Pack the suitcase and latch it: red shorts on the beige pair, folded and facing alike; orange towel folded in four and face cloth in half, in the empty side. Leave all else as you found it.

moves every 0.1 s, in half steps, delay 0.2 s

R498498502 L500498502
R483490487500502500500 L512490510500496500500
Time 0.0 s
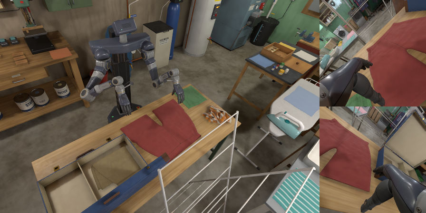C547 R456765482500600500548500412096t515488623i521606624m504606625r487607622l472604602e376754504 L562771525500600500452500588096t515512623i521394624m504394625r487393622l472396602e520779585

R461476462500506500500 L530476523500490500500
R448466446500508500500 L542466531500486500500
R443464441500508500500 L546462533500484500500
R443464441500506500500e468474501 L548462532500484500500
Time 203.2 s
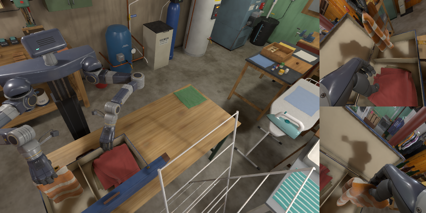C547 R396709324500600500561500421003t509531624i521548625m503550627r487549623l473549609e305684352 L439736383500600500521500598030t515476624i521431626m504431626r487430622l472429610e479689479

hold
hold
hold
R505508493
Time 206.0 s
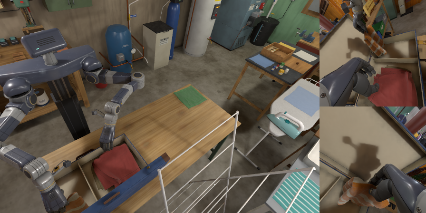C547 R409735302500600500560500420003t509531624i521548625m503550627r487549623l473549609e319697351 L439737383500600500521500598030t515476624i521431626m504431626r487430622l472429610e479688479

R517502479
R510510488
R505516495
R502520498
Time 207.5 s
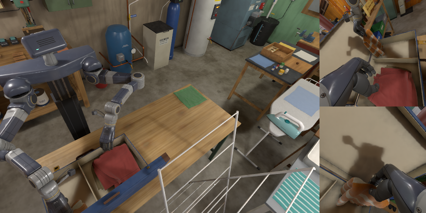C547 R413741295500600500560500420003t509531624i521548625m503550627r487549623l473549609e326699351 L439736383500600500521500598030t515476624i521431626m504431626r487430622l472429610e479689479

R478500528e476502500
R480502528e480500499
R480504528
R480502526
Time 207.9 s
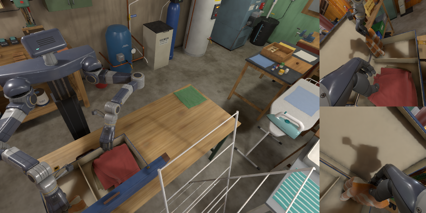C547 R409742301500600500560500420003t509531624i521548625m503550627r487549623l473549609e320700351 L439736383500600500521500598030t515476624i521431626m504431626r487430622l472429610e479688479

R480502526
R480500528
R478502528
R478506528
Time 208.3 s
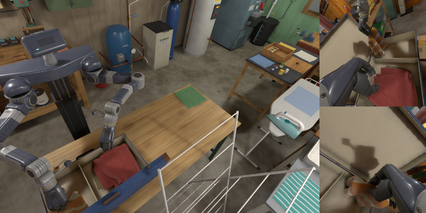C547 R405743306500600500560500420003t509531624i521548625m503550627r487549623l473549609e314701351 L439736383500600500521500598030t515476624i521431626m504431626r487430622l472429610e479689479

R480508528
R480508526
R480508526
R480510528e481504505
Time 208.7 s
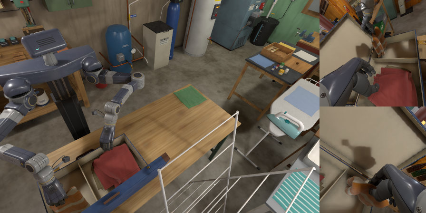C547 R400744312500600500560500420003t509531624i521548625m503550627r487549623l473549609e309704353 L439736383500600500521500598030t515476624i521431626m504431626r487430622l472429610e479689479

R480510528e481502505
R480508528
R480508528
R480508528
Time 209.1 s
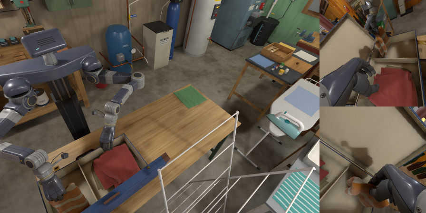C547 R396747318500600500560500420003t509531624i521548625m503550627r487549623l473549609e303705354 L439736383500600500521500598030t515476624i521431626m504431626r487430622l472429610e479688479

R480510526
R482514523
R483516521
R485518521
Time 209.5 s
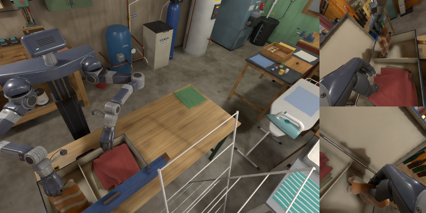C547 R392749323500600500560500420003t509531624i521548625m503550627r487549623l473549609e298708356 L439736383500600500521500598030t515476624i521431626m504431626r487430622l472429610e479688479

R485518521
R487518520e487506506
R485518519
R485518519
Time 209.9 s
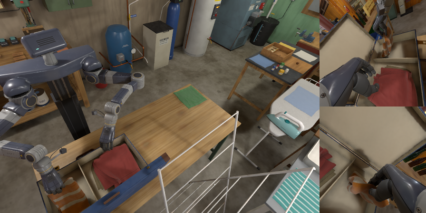C547 R389753327500600500560500420003t509531624i521548625m503550627r487549623l473549609e295711358 L439736383500600500521500598030t515476624i521431626m504431626r487430622l472429610e479688479

R485518521
R485518521
R485518521
R485518519
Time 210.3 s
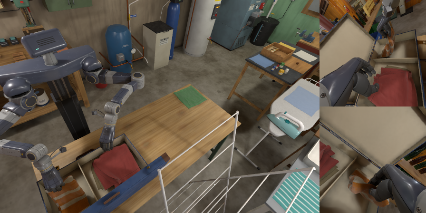C547 R386758331500600500560500420003t509531624i521548625m503550627r487549623l473549609e291713361 L439736383500600500521500598030t515476624i521431626m504431626r487430622l472429610e479688479

R485520519
R487522518
R489526518
R489528518e490512510
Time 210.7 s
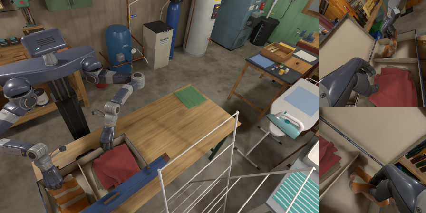C547 R383763335500600500560500420003t509531624i521548625m503550627r487549623l473549609e288716364 L439736383500600500521500598030t515476624i521431626m504431626r487430622l472429610e479688479

R487528517e490510510
R487528517e490514514
R489528518
R487528517
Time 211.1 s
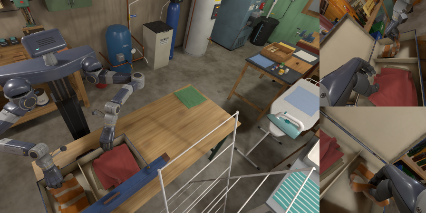C547 R380769338500600500560500420003t509531624i521548625m503550627r487549623l473549609e285720366 L439736383500600500521500598030t515476624i521431626m504431626r487430622l472429610e479689479

R489530516
R489528516
R487528518
R487528517
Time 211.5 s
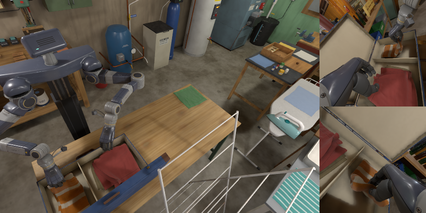C547 R378776342500600500560500420003t509531624i521548625m503550627r487549623l473549609e283723370 L439736383500600500521500598030t515476624i521431626m504431626r487430622l472429610e479688479

R489526516
R494516511
hold
hold
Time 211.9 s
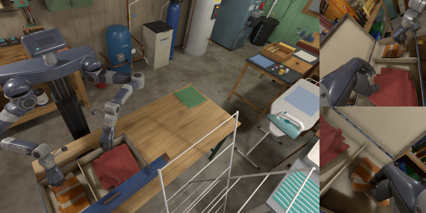C547 R376782345500600500560500420003t509531624i521548625m503550627r487549623l473549609e281727375 L439736383500600500521500598030t515476624i521431626m504431626r487430622l472429610e479689479

R498498500
hold
hold
hold
R495508507
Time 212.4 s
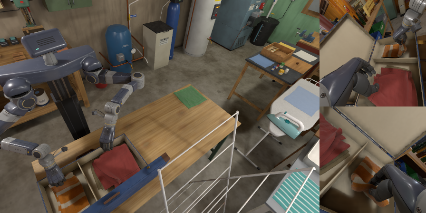C547 R376782345500600500560500420003t509531624i521548625m503550627r487549623l473549609e280728375 L439737383500600500521500598030t515476624i521431626m504431626r487430622l472429610e479689479

R492518512e495504505
R490522514
R490522514
R490522514
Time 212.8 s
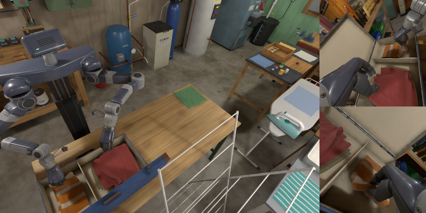C547 R374785346500600500560500420003t509531624i521548625m503550627r487549623l473549609e280728376 L439737383500600500521500598030t515476624i521431626m504431626r487430622l472429610e479689479

R490522512
R492522512
R492522514
R494522511
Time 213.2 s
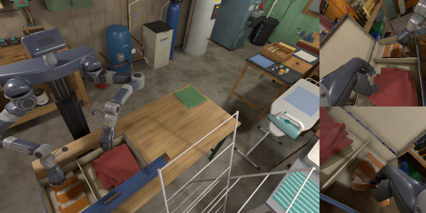C547 R372790349500600500560500420003t509531624i521548625m503550627r487549623l473549609e278730379 L439736383500600500521500598030t515476624i521431626m504431626r487430622l472429610e479689479

R493524507
R495524507
R495526507
R495526507
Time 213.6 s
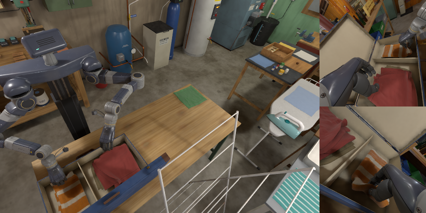C547 R371795351500600500560500420003t509531624i521548625m503550627r487549623l473549609e277733382 L439736383500600500521500598030t515476624i521431626m504431626r487430622l472429610e479689479

R497524507
R497514505
hold
hold
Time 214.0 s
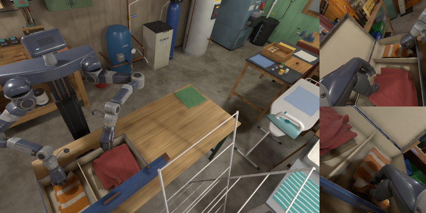C547 R371800352500600500560500420003t508531624i521548625m503550627r487549623l473549609e277735385 L439736383500600500521500598030t515476624i521431626m504431626r487430622l472429610e479689479

hold
Rt510538484i497482491m502489493r500500499l499502500
Rt508521493i499497497m501502497r500508500l498510501
Rt507501500i500515501m501514499r500517499l498518501
Rt506492501i500520501m501515499r500518499l500518500
Rt507489501i499519500m501514498r501515499
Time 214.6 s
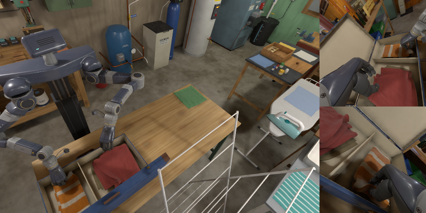C547 R370801352500600500560500420003t508531624i522548625m503551627r487551623l472550609e277735385 L439736383500600500521500598030t515476624i521431626m504431626r487430622l472429610e479689479

Rt504488501i499516499m501513499r501509499l501507499
Rt503493500i499505499m501510499r501503499l501505499
Rt501498500i500499500m501507500r500499500
Rt499505500i500501500m500504500r500497500l501500500
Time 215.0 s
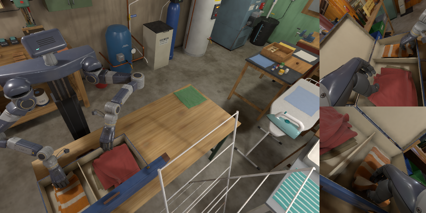C547 R370801352500600500560500420028t515525624i521569626m504567625r487570622l472569610e277735385 L439737383500600500521500598030t515476624i521431626m504431626r487430622l472429610e479689479

Rt499512499i500499500m499498501
Rt500520496i500495499m499494500
Rt502526492i500489498m500491499
Rt501517494r500498500l500498500
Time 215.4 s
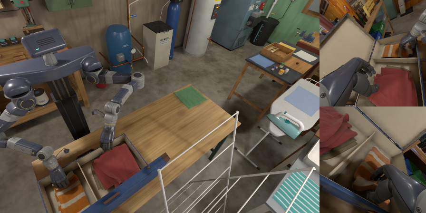C547 R370801352500600500560500420036t516523624i521572625m505576624r488570621l473572609e277735385 L439736383500600500521500598030t515476624i521431626m504431626r487430622l472429610e479689479

Rt500504499i500496500r500497500l500497500
Rt499498501i500499500m500499500r500496500l500497500
Rt499496502i500500501m500500501l500497500
Rt499495502r500498500
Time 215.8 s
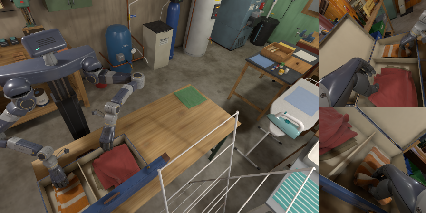C547 R370801352500600500560500420010t516542620i521566624m504568624r488568621l473570609e277735385 L439736383500600500521500598030t515476624i521431626m504431626r487430622l472429610e479689479

Rt499495502i500501500r500498500l500498500
Rl500498500
Rt500497501r500498500
hold
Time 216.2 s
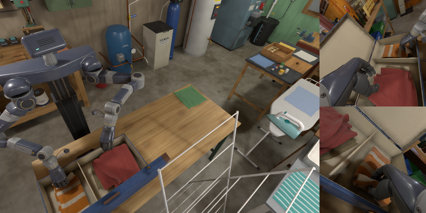C547 R370801352500600500560500420016t515536623i521567625m504568625r488565621l473567609e277735385 L439736383500600500521500598030t515476624i521431626m504431626r487430622l472429610e479689479

hold
R500488500t500498500
R502476500
R502470500i500501500
R500470498e499482484
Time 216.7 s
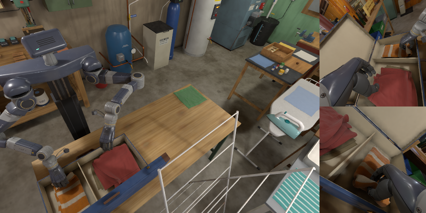C547 R371799352500600500560500420020t515533624i521568625m504568625r488563621l473565609e277735385 L439736383500600500521500598030t515476624i521431626m504431626r487430622l472429610e479689479

R500470500t500492501i500502501m500502501r500508500l500507500
R502470500
R502470500m500502500
R502468500t500497500
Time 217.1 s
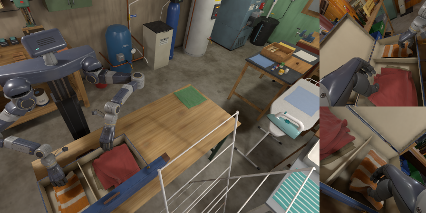C547 R371793351500600500560500420025t515529624i521569625m504569625r488567621l473568609e277732382 L439736383500600500521500598030t515476624i521431626m504431626r487430622l472429610e479689479

R502456498
R504442497
R503436495
R505436495e505470473
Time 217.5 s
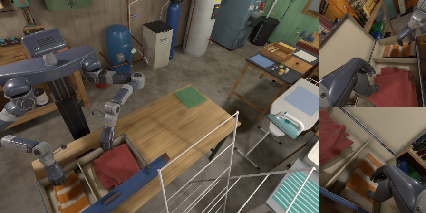C547 R371786350500600500560500420031t515524624i521570626m504570625r488571621l473572609e276729380 L439736383500600500521500598030t515476624i521431626m504431626r487430622l472429610e479689479

R505436495e507466470
R505436495
R503436495
R503436495
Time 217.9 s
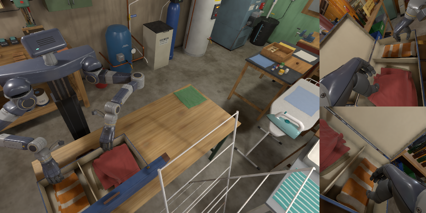C547 R373770349500600500560500420031t515524624i521570626m504570625r488571621l473572609e277723374 L439736383500600500521500598030t515476624i521431626m504431626r487430622l472429610e479689479

R505436495
R506440497e510466476
R502462498
R500488500
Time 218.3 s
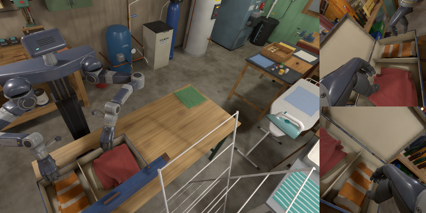C547 R374758347500600500560500420031t515524624i521570626m504570625r488571621l473572609e279717370 L439736383500600500521500598030t515476624i521431626m504431626r487430622l472429610e479689479

hold
hold
R526508510500496500500t500497500i500503500m500503500r500502500l500503500 L512518508500490500500t500503500i500496500m500497500r500496500l500496500
R552518518500494500500 L527536516500478500500
R562522520500494500500 L534544519500474500500t500503500
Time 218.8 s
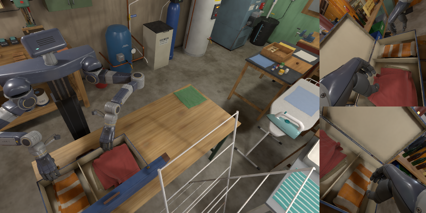C547 R374753347500600500560500420031t515524624i521570626m504570625r488571621l473572609e279714368 L439736383500600500521500598030t515476624i521431626m504431626r487430622l472429610e479688479

R562522520500494500500e558510472 L534544519500474500500
R560520520500494500500e560506473 L531542517498474500500
R558520520498494500500e559510480 L529542517500474500500e503514516
R558520520500492498500e560512486 L529542517500474500500e500514514
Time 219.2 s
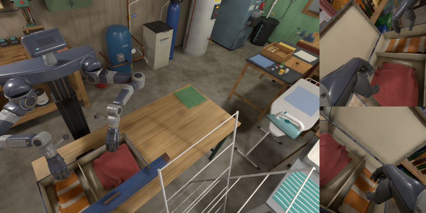C547 R385757350500600501564501423036t515521624i521573626m504573625r488573621l472575609e291716362 L445744385500600500506500600036t515478624i521427626m504428626r487427622l472425610e479692484

R560520520500492498500e559512488 L529542517500474500500
R560520518500494500500e561510490 L529542517500474498500
R560520520500494500500e561510491 L531542517500474498500
R560522520500494498500e560510496 L531544517500474500500
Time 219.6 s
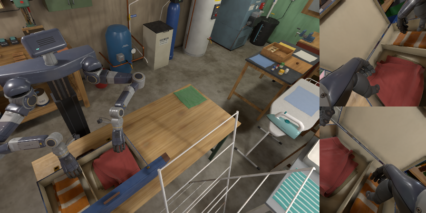C547 R400763354500600500568500427037t515521624i521573626m504573625r488573621l472575609e304719358 L453755389499600500484500599036t515479624i521427626m504428626r487427622l472425610e479696488

R558520518500494498500e559508498 L529544517500474500500
R558520518498492500500e559506500 L529542515500474500500
R554518519e555506503 L527538516500476500500
R533510513500496498500e533504502 L516522509500486498500
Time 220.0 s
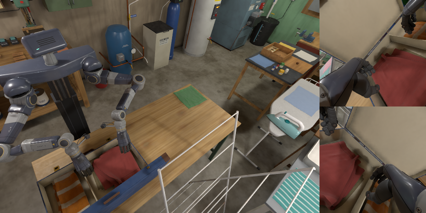C547 R414768358500600501571501430037t515521624i521573626m504573625r488573621l472575609e318720357 L460765393500600500464500593036t515479624i521427626m504428626r487427622l472425610e478702491

hold
R498500500 L496498501
L496498501500500500500
hold
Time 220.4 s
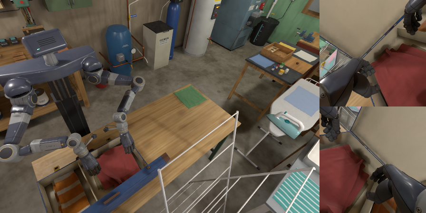C547 R422770361500600500574500433037t515521624i521573626m504573625r488573621l472575609e325721357 L464771394500600500454500589036t515479624i521427626m504428626r487427622l472425610e478707492

B500502500
B499506500
R498498502 B498511499
L501498504 B498515499
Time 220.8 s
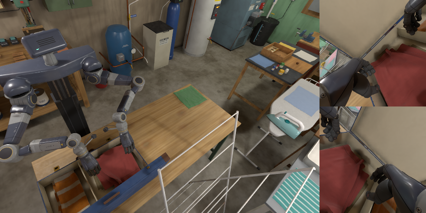C547 R422771361500600500574500433037t515521624i521573626m504573625r488573621l472575609e325721357 L464771394500600500454500589036t515479624i521427626m504428626r487427622l472425610e478707492

B497519499
B496523499
B496526499
B495530499
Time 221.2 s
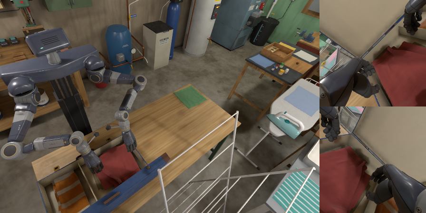C547 R425770365500600500574500432037t515521624i521573626m504573625r488573621l472575609e329721362 L468770399500600500454500589036t515479624i521427626m504428626r487427622l472425610e482707497

B495534498
B494538497
B494541498
B493545498
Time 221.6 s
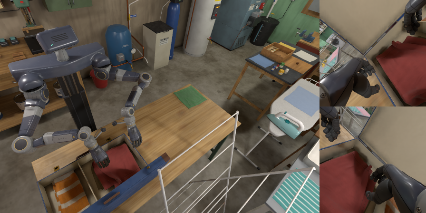C547 R434771374500600500573500432037t515521624i521573626m504573625r488573621l472575609e338721372 L476770408500600500455500589036t515479624i521427626m504428626r487427622l472425610e491707506

B492548498
B492551497
B492554497
B491557497
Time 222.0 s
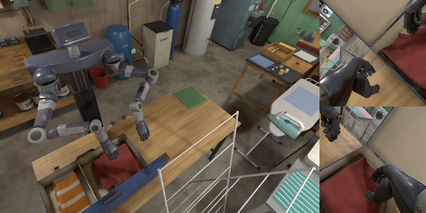C547 R447771388500600500573500432037t515521624i521573626m504573625r488573621l472575609e350721386 L490770421500600500455500589036t515479624i521427626m504428626r487427622l472425610e505707519

B491559497
B491561497
B490563497
B489565497
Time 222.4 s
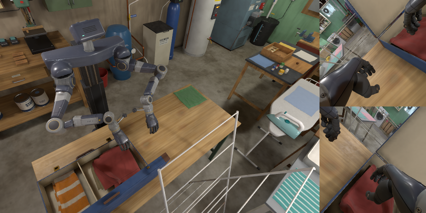C547 R461771403500600500572500431037t515521624i521573626m504573625r488573621l472575609e367721404 L504770436500600500456500590036t515479624i521427626m504428626r487427622l472425610e523707536

B490566496
B490567496
B489569497
B489570497
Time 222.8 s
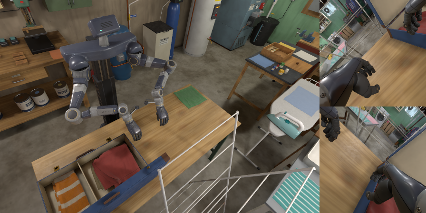C547 R480770423500600500572500430037t515521624i521573626m504573625r488573621l472575609e386721425 L523770455500600500457500590036t515479624i521427626m504428626r487427622l472425610e543707555

B489570496
B489570496
B489571496
B489571496
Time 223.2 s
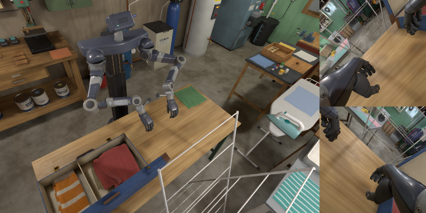C547 R504770447500600500571500429037t515521624i521573626m504573625r488573621l472575609e407721447 L547770478500600500458500591036t515479624i521427626m504428626r487427622l472425610e565707575

B489570496
B489569497
B490568497
B490567497
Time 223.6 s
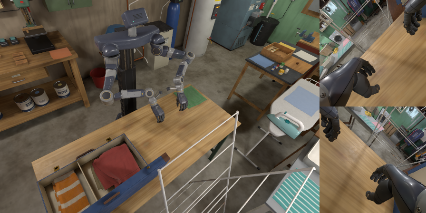C547 R522770465500600500570500429037t515521624i521573626m504573625r488573621l472575609e428721470 L566770497500600500459500591036t515479624i521427626m504428626r487427622l472425610e588707596

B490566496
B490565496
B490562497
B490560497
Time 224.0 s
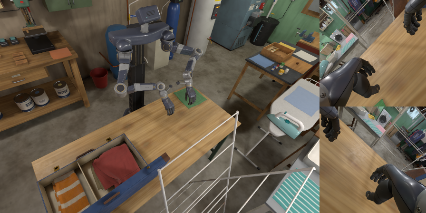C547 R546770488500600500569500428037t515521624i521573626m504573625r488573621l472575609e449721491 L590771519500600500460500592036t515479624i521427626m504428626r487427622l472425610e610707615

B491558497
B492555497
B492552497
B492550497
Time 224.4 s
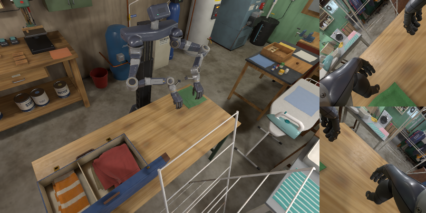C547 R562770504500600500569500427037t515521624i521573626m504573625r488573621l472575609e468721510 L607770534500600500461500592036t515479624i521427626m504428626r487427622l472425610e630707632

B493547498
B493543498
B494540498
B494536498
